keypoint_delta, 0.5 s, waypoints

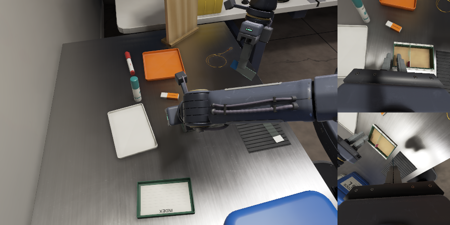R 193 467 579, -20 94 -28, 50 34 79, 0. L 14 575 484, -15 79 60, 97 0 24, 16. Camera 627, -3 76 65, 100 4 0

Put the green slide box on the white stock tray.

R487465477543522562546508574 L501502500500501501500501500
